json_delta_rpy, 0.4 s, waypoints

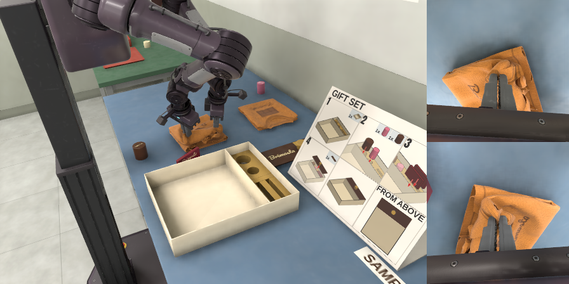R 281 2 63, 13 32 -94, -47 85 23, 4. L 397 6 65, 0 32 -95, -42 -86 -29, 2. Base. Camera 12 -1061 706, 27 80 -54, 92 -38 -9

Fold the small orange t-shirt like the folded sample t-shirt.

{"right": {"position": {"x": -0.2, "y": 2.6, "z": 0.7}, "grip": 0.02}, "left": {"position": {"x": -0.8, "y": 1.8, "z": -1.9}, "grip": 0.00}, "base": {"forward": 0.0, "left": 0.1, "turn_left": 0.0}}
